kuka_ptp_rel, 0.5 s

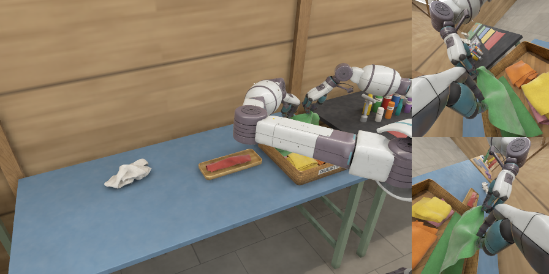R joints 94 40 -68 93 88 -59 -39, 799 -66 1034, 26 1 -96, 15 99 6, 0, tips 20 53 151, 28 72 154, 6 58 151. L joints 115 43 -98 92 108 -44 -48, 801 83 1033, 27 -2 -96, -10 99 -5, 0, tips 22 -48 153, 27 -69 154, 5 -62 153. Torso joints 483. Base. Camera -438 1009 1898, 78 -30 -55, -38 -92 -4

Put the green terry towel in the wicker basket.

R: PTP_REL {A1 -2.58, A2 1.81, A3 -0.78, A4 3.97, A5 -1.60, A6 1.30, A7 2.59}
L: PTP_REL {A1 -1.91, A2 1.86, A3 -0.88, A4 4.02, A5 -2.45, A6 2.12, A7 1.87}
SET_torso({t1 2.2})
